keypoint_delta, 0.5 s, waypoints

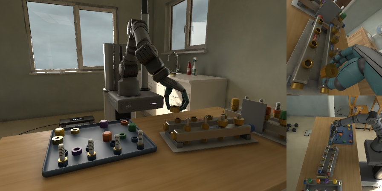R 117 173 596, -1 100 1, 98 1 -20, 29, tips 13 18 104, 20 59 105, 5 60 105. Base. Camera 307, 0 21 98, 100 0 0

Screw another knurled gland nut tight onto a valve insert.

R607504477517501495487500502t500517496i499491498m500491497 B500500500
